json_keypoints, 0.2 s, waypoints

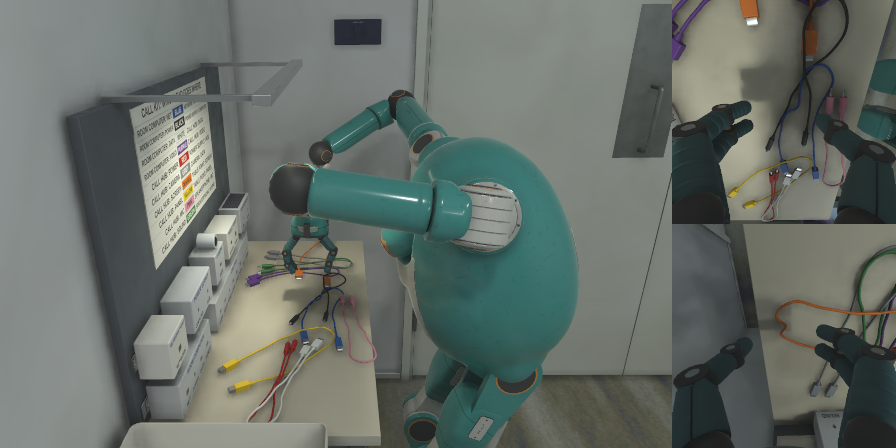R 345 -431 68, 0 0 -100, 0 100 0, 70, tips 0 -44 144, 12 43 146, -12 43 145. L 366 -100 93, 1 -1 -100, -100 9 -1, 70, tips 0 44 144, 12 -43 145, -12 -43 145. Base. Camera 284 1058 682, 1 -93 -38, -100 -1 -1
{"right": {"points": [345.7, -430.9, 188.1, 345.2, -475.8, 68.1, 345.3, -386.1, 68.1], "thumb": [0.0, -44.1, 144.5], "index": [11.5, 42.8, 145.6], "middle": [-11.5, 42.7, 145.2]}, "left": {"points": [365.4, -99.6, 212.8, 321.4, -96.4, 92.5, 410.9, -104.2, 93.1], "thumb": [0.0, 44.1, 144.1], "index": [11.5, -43.0, 144.9], "middle": [-11.5, -42.7, 145.3]}, "base": [0.0, 0.0, 0.000]}

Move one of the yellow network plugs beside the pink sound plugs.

{"right": {"points": [346.8, -429.9, 201.1, 346.2, -469.2, 81.1, 346.3, -390.7, 81.1], "thumb": [0.0, -38.1, 137.5], "index": [11.5, 33.8, 133.6], "middle": [-11.5, 33.7, 133.2]}, "left": {"points": [365.4, -90.6, 226.8, 321.3, -86.2, 106.5, 410.9, -96.4, 107.1], "thumb": [0.0, 43.4, 143.9], "index": [11.5, -43.4, 144.9], "middle": [-11.5, -43.0, 145.3]}}
